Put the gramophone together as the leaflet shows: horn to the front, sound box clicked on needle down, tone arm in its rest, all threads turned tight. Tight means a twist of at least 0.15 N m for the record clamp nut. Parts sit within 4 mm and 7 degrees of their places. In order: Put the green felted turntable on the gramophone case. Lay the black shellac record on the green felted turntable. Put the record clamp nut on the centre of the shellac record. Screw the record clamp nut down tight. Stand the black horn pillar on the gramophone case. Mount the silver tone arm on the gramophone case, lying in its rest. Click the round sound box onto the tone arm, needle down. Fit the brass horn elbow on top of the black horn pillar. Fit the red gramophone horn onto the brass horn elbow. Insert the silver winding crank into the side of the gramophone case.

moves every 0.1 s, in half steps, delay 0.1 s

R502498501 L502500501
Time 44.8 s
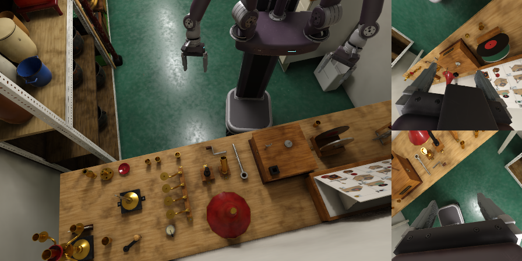C567 R483738429501590456403512523094e523632472 L642732407471590467579503439094e644626467

B502497498
B509488494
L498498499 B517477489
B525466484
B531458479
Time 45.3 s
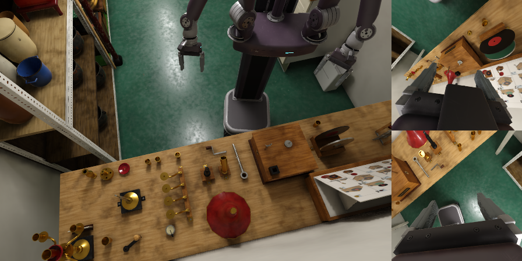C567 R474737427499590456404511525094e513632468 L632732401470590468577503437094e634626460

R490506494 B535452476
B536449475
B535449475
B533452476
B529459479
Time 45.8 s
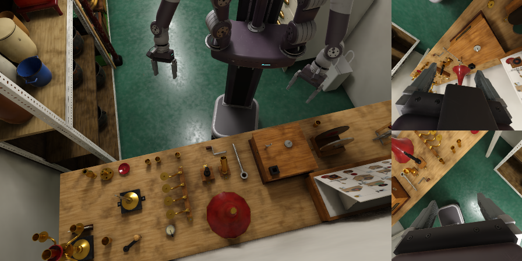C567 R439738422496590457407512534094e483632460 L594732381468590471571503430094e603626441

B523469484
B516479490
hold
hold
hold
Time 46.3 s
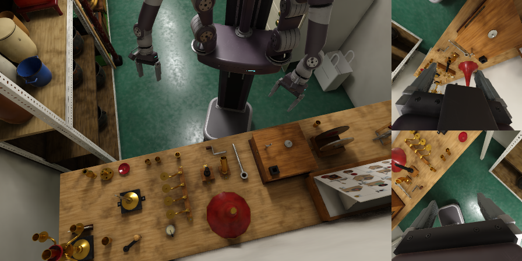C567 R427738420495590457408512537094e473632458 L580732375467590472569503428094e591626434

hold
hold
hold
hold
hold
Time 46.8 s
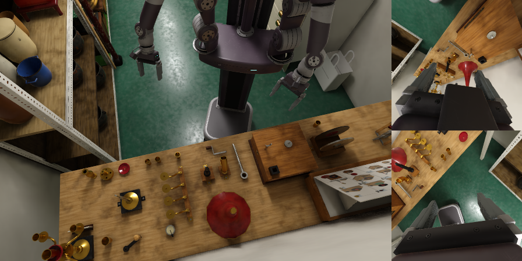C567 R427738421495590457408512537094e472632457 L580732375467590472569503428094e591626434

hold
hold
R502506501e500506500 L502506501e500506500
R500518500e500520500 L500518500e500518500
R500532500e500534500 L500532500e500534500
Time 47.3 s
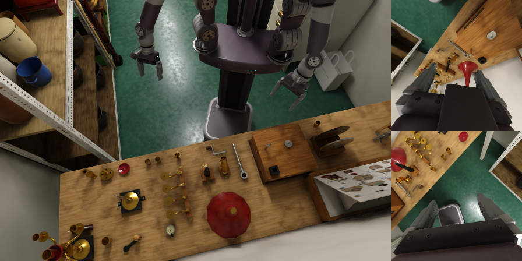C567 R427740421494590457408512537094e472634457 L581733375467590472569503428094e591628434

R500542500e498542499 L500544500e501542498
R502554501e492548498 L502554501e500548491
R502552501e494550499 L502554501e502548492
R500548500e498548499 L500548500e501546498
R500542500e502544501 L500542500e499546502
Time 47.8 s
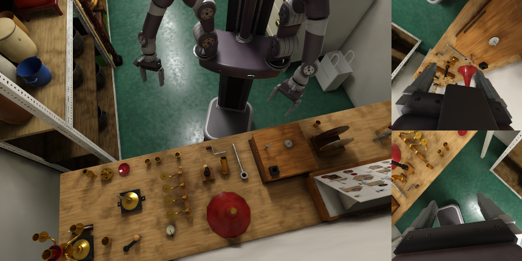C567 R427753421495590457408512537094e471646457 L580747375467590472569503428094e592640433

R502542501e502544501 L502544501e499546502
R502542501e502544501 L502544501e500546500
R502542501e502546501 L502544501e499546502
R500544500e502546501 L502544501e499546502
R500542500e502546501 L502542501e499546502
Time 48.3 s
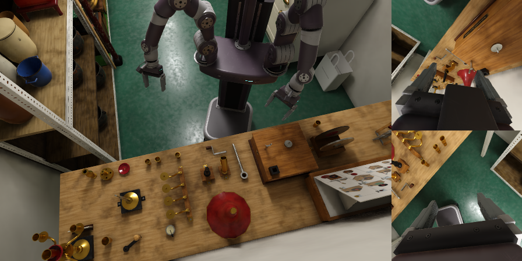C567 R427765421494590457408512537094e471658457 L581759375467590472569503428094e592652433

R500536500e506542501 L500536500e499542506
R502522501e508530502 L500524500e499532511
R502508501e504514500
hold
hold
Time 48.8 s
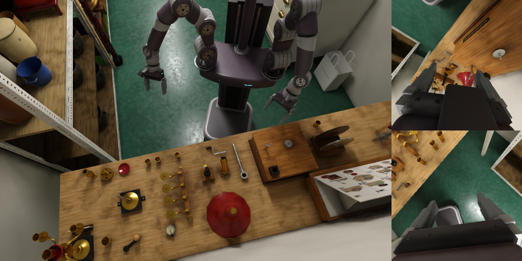C567 R427770421494590457408512537094e473664458 L580764375467590472569503428094e591659435

hold
hold
L515516486495504493494
L532532472491506483487
L553540468487506474500
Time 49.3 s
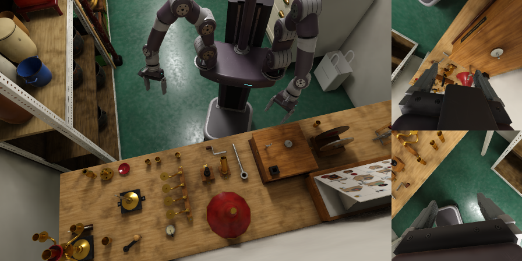C567 R427770421494590457408512537094e472664458 L583767373471591470567497426081e592660431

L567538471486504467494
L575528481488502464500
R502500501 L581520486491502463494
L583514492495504460500
L580512492498504462495
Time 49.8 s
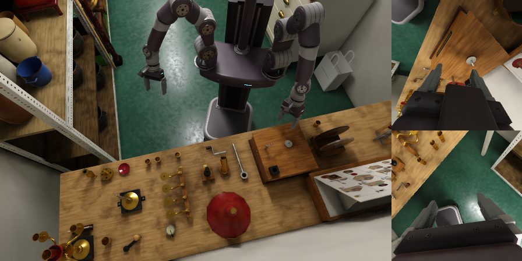C567 R427770421494590457408512537094e472664457 L603774368498593463559471425069e594662425

L564508493500502468500
L549504495503502474500
L540502498503502479500
L540504498505502480496
L538502498505502480500
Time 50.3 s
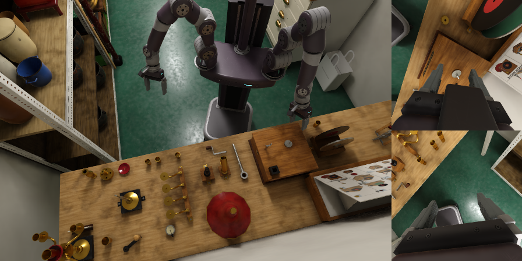C567 R427770421494590457408512537094e472664457 L616775366518592465549460423060e597661416

L536502497506502481500
L536502497508502482500
L539500497508502482496
L548498493511504476500
L557498489517506470496
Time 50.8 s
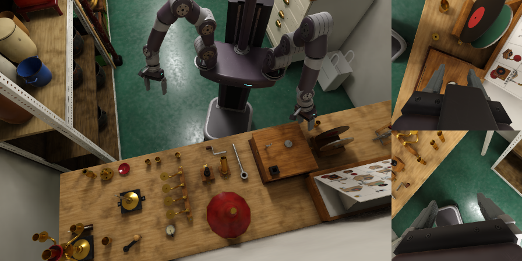C567 R427770421494590457408512537094e472664457 L626776365534590471540459418056e598662411

L560500483521506471500
L557498480526506471495
L553496475527506472500
L551496471528506475496
L547498465531506478500
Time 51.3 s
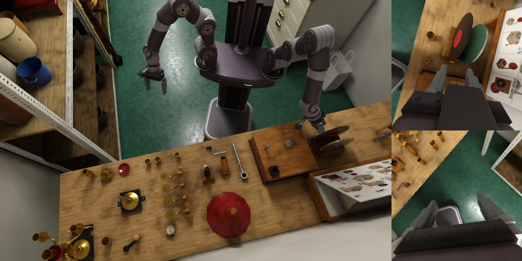C567 R427770421494590457408512537094e472664457 L641776359554583489526471408043e600669400

L543498457531504481495
L536500449534504485500
L530502443531502490500
L521502447526502494500
L512500459520502497500
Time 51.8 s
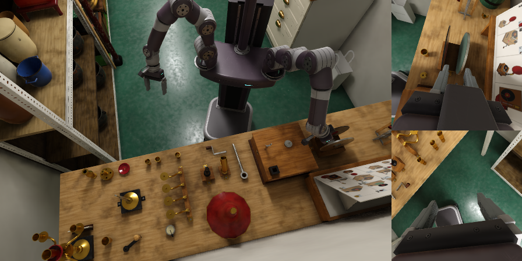C567 R427770421494590457408512537094e472664457 L650776347563577511522497403038e603681385

L506498478
L501498494501502498497
L502498501498502499497
hold
hold
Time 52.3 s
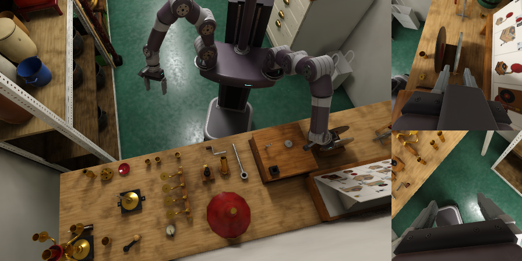C567 R427770421494590457408512537094e472664458 L651776344563576514521501402035e603684383

hold
hold
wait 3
L500496504
hold
hold
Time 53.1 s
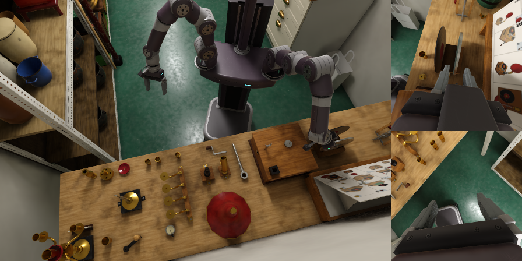C567 R427770421494590457408512537094e472664457 L651776344563576514521500402035e603683383

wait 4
L516516504
L530532508
L537542507
L536542509497498501500
L528534507
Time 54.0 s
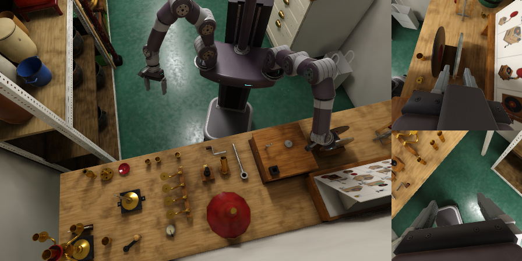C567 R427770421494590457408512537094e472664457 L657783345563576514521500402035e608688380

L520522505
L511512504
hold
hold
L499498502500502500465
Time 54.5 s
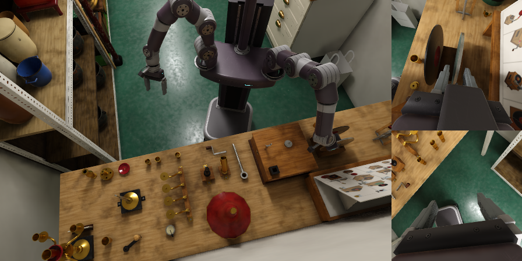C567 R427770421494590457408512537094e472664457 L661788346563577514522500402035e610691379

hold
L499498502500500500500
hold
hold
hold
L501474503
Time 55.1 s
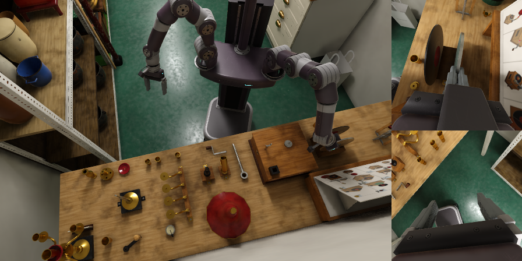C567 R427770421494590457408512537094e472664457 L661788345563577514521500402007e610691379

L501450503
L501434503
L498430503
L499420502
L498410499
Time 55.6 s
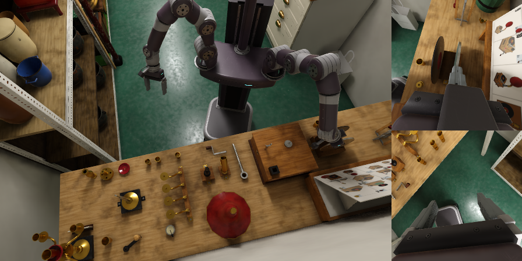C567 R427770421494590457408512537094e472664457 L661772346563577513521499402000e607681386

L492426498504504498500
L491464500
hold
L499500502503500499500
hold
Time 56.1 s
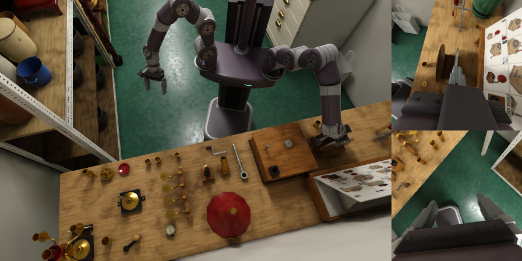C567 R427770421494590457408512537094e472664457 L659762345564575514519501402000e605677390

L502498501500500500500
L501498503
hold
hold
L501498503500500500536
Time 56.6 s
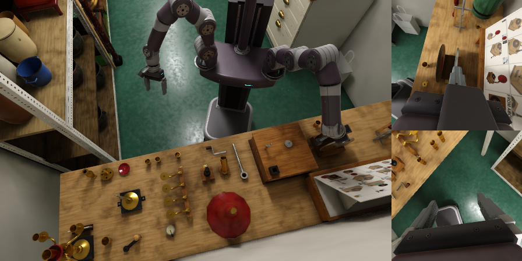C567 R427770421494590457408512537094e472664457 L659762345564575514519502402000e605677390

hold
hold
hold
hold
L493512501
L482532499497498501500
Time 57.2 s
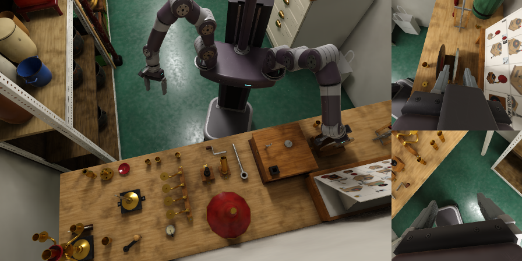C567 R427770421494590457408512537094e472664457 L659763345564575514519502402036e605678389

L472548496
L469556494497498501500
L480560498497498501500
L499558502
L517552507497500501500
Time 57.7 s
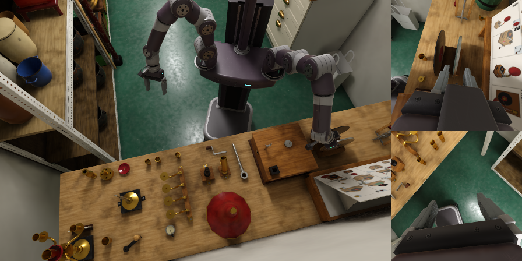C567 R427770421494590457408512537094e472664457 L654778344564576514521500402036e604685382

L527546509
L530536508
L524526507
L513516505
hold
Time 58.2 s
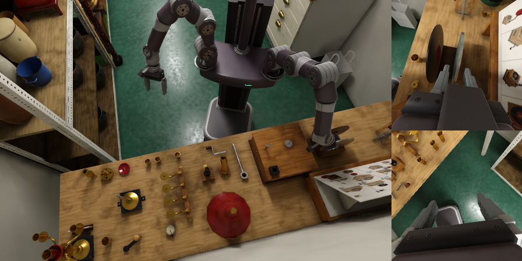C567 R427770421494590457408512537094e472664457 L660787345563576513521499402036e609690380

hold
L501498503500500500464
hold
L502498501
hold
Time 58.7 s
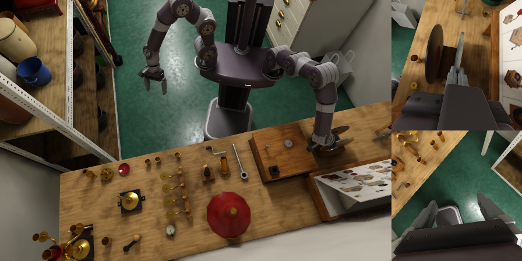C567 R427770421494590457408512537094e472664457 L660788345563576513521499402007e609690380

hold
hold
L501474503
L501452503
L501434503
L498426503
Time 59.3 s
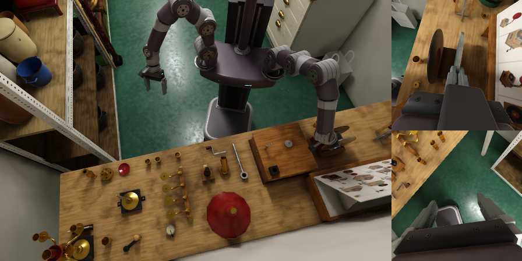C567 R428770421494590457408512537094e472664458 L660780345563577513521499402007e608685383

L497414501
L497404498
L486412497506508494500
L471432495513516489500
L456464493521522484500
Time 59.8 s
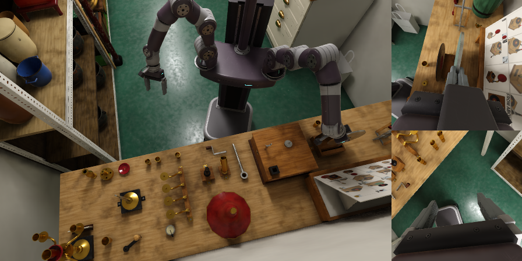C567 R427770421494590457408512537094e472664457 L657760345566574513516503401007e603676391

L449490492523524483500
L448504491525524484500
L449504492523524483500
L452502496522526481500
L453500498522526481500
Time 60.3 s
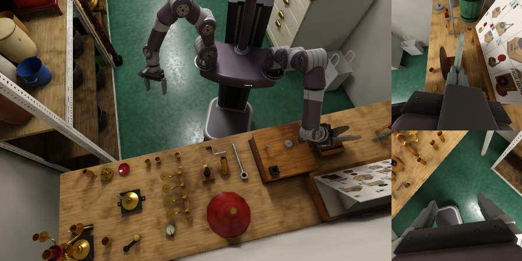C567 R427770420494590457408512537094e472664457 L644760342579560511495524403007e593678387

L453500498522524481500
L454498499522524478500
L458498501522524478500
L459496504521524480500
L459496507519524479500
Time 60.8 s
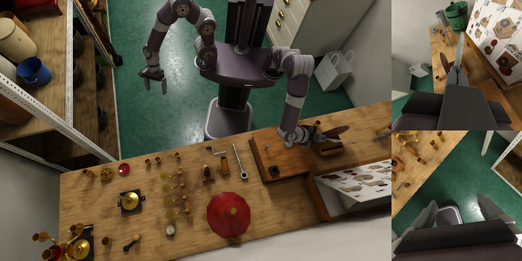C567 R427770421494590457408512537094e472664458 L631760341590544502480545413007e583682384

L461494508520526477500
L463496509520524477500
L463496509520524477500
L464498512520524477500
L467498514518524476500
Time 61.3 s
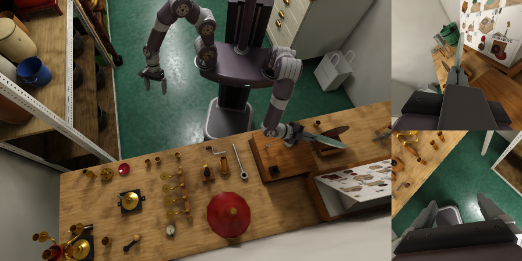C567 R427770421494590457408512537094e472664458 L621760343596526486472565429007e573685383

L468498516518524476500
L468500516520524477500
L469504519520524477500
L470506520519524479500
L470508520519524479500
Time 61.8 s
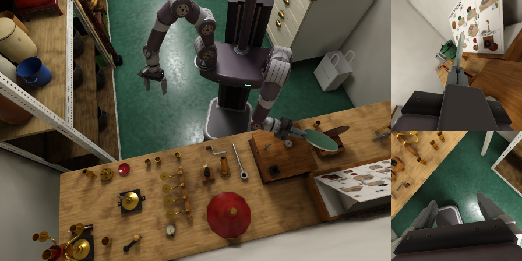C567 R427770421494590457408512537094e472664458 L612761347594511467472581449007e564689384

L471510523520522477500
L473514524520522477500
L473516524522524478500
L473520524521524480500
L471524523519524479500
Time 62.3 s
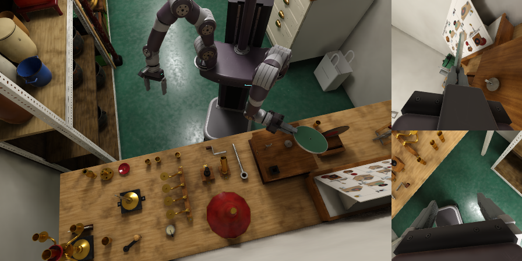C567 R427770421494590457408512537094e472664457 L603766352585503448479594473007e554696385

L470528524520524477500
L470532524522522478500
L472536525521522480500
L473538524518522480500
Re502500501 L478534519514520483500e458556506
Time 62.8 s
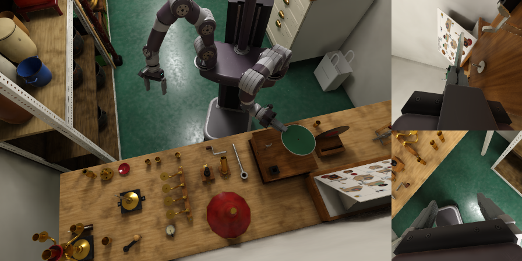C567 R427770421494590457408512537094e472664457 L595776358572501431493600495007e542708387

L482526515510514487500
L491512508504508493500
hold
hold
hold
L503498502497500498500
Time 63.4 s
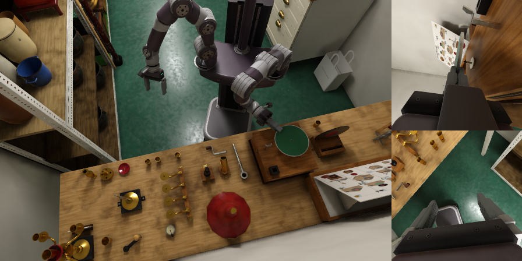C567 R427770421494590457408512537094e472665457 L592779360567502426498600501007e537714388

hold
hold
L502496501497500498500
hold
hold
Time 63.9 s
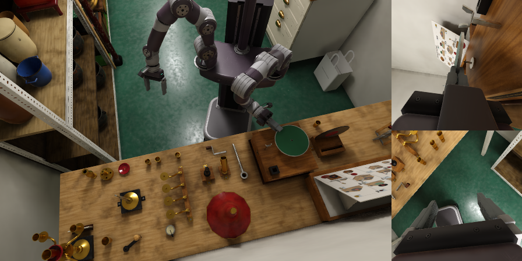C567 R427770421494590457408512537094e472664457 L592780360567501426499600500007e537715388

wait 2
L502506504497500498500
L503518506495500497500
L503520506
L502516504
L502516501
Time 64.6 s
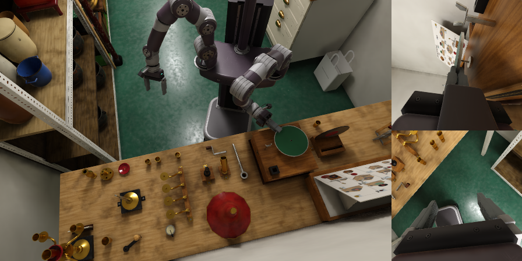C567 R427770421494590457408512537094e472664458 L592783360567499426500600499007e536720387

L502520501
L503522502
L503520502
L503512502
L501502503
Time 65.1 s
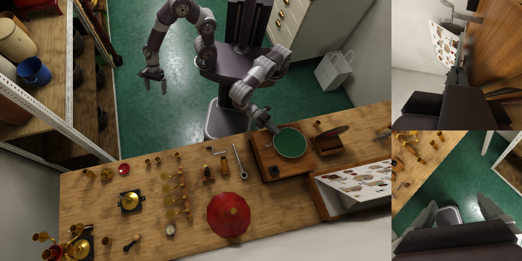C567 R427770421494590457408512537094e472664458 L592789360567499426500600499007e536726386

hold
hold
L502494501500500500510
L502492501498500499507
L502496501498500499500
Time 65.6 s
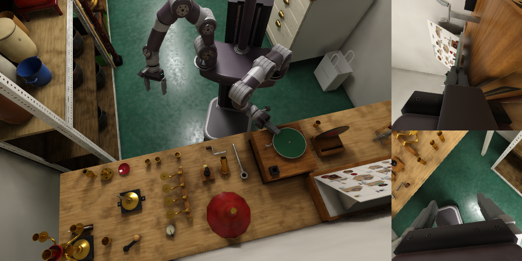C567 R427770421495590457408512537094e472664457 L592789360567500426499600500017e536725387

L501498503
L492498514
L483498525
L476498530
L476496530
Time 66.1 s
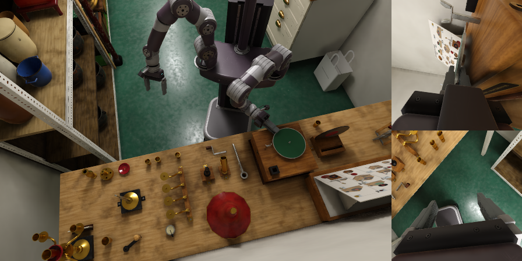C567 R427770421494590457408512537094e472664457 L590789364567499425500600499014e530726392

L485488526498494503500
L497474521497488510503
L515462511493482517500
L527454501489478524500
L533454498486474524500
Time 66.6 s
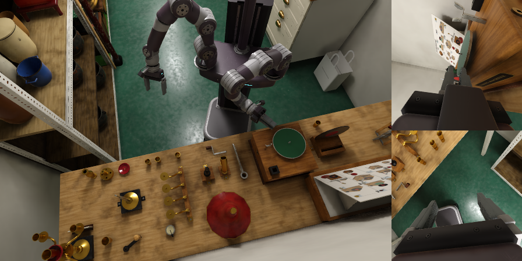C567 R427770421495590457408512537094e473664457 L588783369573502432492599494017e530714396

L533458498486474524500
L531462497486476524500
L531466497484476523503
L533470498484474523500
L532474500483474522500
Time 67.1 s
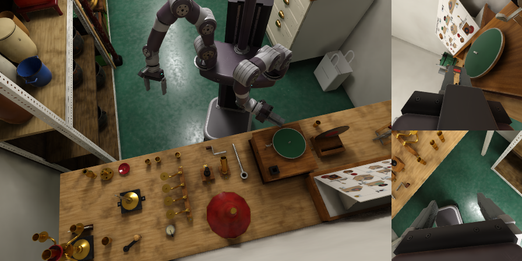C567 R427770421495590457408512537094e472665458 L596772368585513449473594478020e543696393

L531476499483476522500
L531480497483476522500
L531480497483476522500
L531482497481476521503
L531484497481476521500
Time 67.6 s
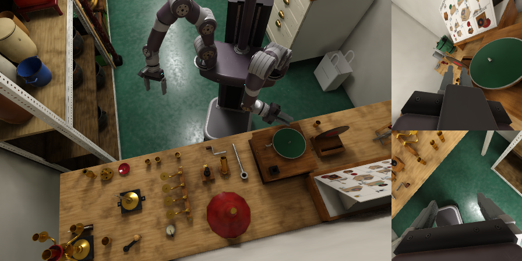C567 R427770421495590457408512537094e472665457 L604767367591524466462581456021e556684393

L533488498481476521500
L533488498482474520500
L532490495480474519500
L532492495480474519500
L534494496480474519504
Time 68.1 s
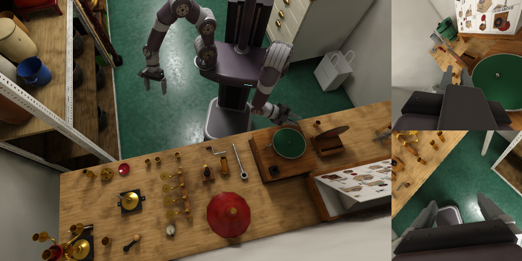C567 R427770421495590457408512537094e472665458 L613764366591537482461564434023e568676394

L534496496480474519500
L534498496479474516505
L535498495479474516500
L537500496479474516500
L538504494479474516500
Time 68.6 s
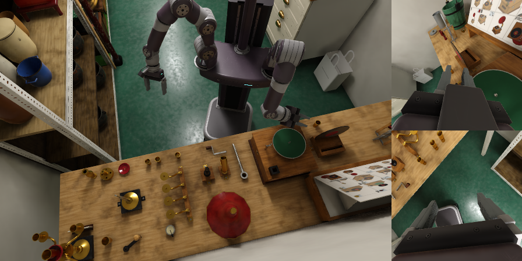C567 R427770421495590457408512537094e472665457 L622763364587549496471545415028e578672395

L538506494479474516503
L538508494479474516500
L538510494479474516500
L539512492479474516500
L539514492479474513503
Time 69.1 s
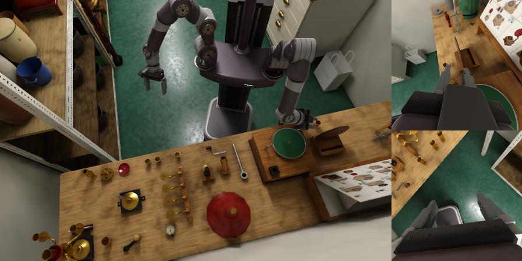C567 R427770421495590457408512537094e472665458 L632766362579561507489524404031e588672394

L540516490479474513500
L539518492479472513500
L539522492479474513500
L537522491480476514500
L532518493484480512500
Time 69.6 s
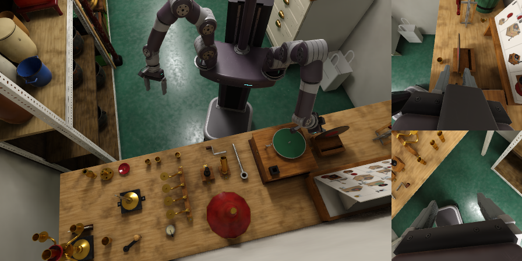C567 R427770421495590457408512537094e472665458 L642771360568572512512506401034e597674392

L524514495487484507503
L513508498492492502500
hold
hold
hold
